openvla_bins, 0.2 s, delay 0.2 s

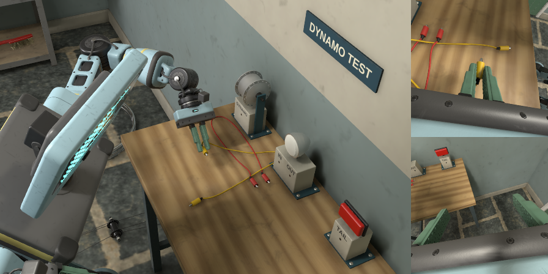R -164 268 742, 81 30 50, 27 56 -78, 110. L -6 29 1413, 28 96 -6, -93 25 -28, 12. Base. Camera 1067, 0 -74 -67

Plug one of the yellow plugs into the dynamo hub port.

128 128 128 128 128 128 255 134 115 142 128 94 98 0 128 128 128
